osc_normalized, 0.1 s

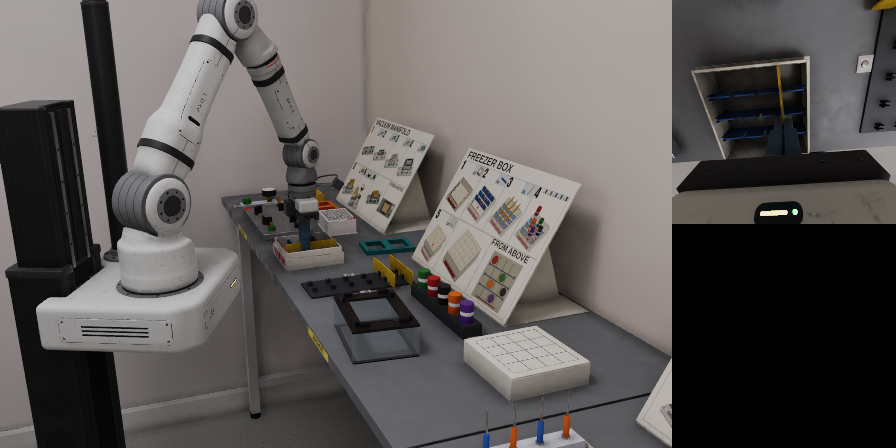R 282 366 899, 0 -1 -100, 41 -91 1, 1. Base. Camera 554 -1178 1410, -12 95 -28, 99 12 -3

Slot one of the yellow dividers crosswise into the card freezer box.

[0.000, -0.001, -0.016, 0.000, 0.000, 0.000, 1.00, 0.000, 0.000, 0.000]
